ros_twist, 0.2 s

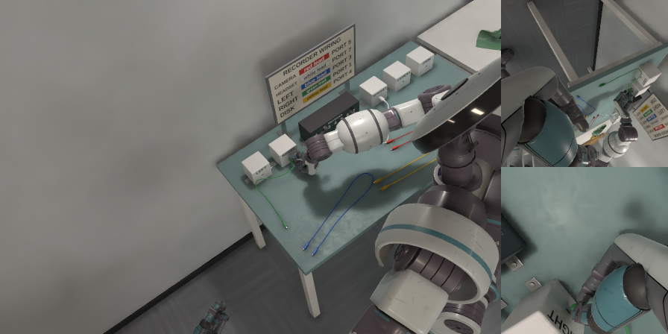R 678 -257 46, 90 -6 -43, -43 1 -90, 0, tips 24 46 153, 25 69 155, 9 55 79. L 537 433 216, -4 -91 41, -3 41 91, 11, tips 21 -36 153, 23 -80 155, 9 -54 93. Base. Camera -31 666 1560, 45 -43 -79, -83 -52 -19

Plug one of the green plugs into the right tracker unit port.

right_twist: {linear: {x: -0.016, y: 0.010, z: 0.003}, angular: {x: 0.00, y: 0.00, z: 0.00}}
right_gripper: {position: 0.000}
right_thumb: {thumb_x: 0.000, thumb_y: 0.000, thumb_z: 0.000}
right_index: {index_x: 0.000, index_y: 0.000, index_z: 0.000}
right_middle: {middle_x: 0.000, middle_y: 0.000, middle_z: 0.000}
left_twist: {linear: {x: 0.000, y: 0.000, z: 0.000}, angular: {x: 0.00, y: 0.00, z: 0.00}}
left_gripper: {position: 0.011}
left_thumb: {thumb_x: 0.000, thumb_y: 0.000, thumb_z: 0.000}
left_index: {index_x: 0.000, index_y: 0.000, index_z: 0.000}
left_middle: {middle_x: 0.000, middle_y: 0.000, middle_z: 0.000}
cmd_vel: {linear: {x: 0.000, y: 0.000}, angular: {z: 0.00}}
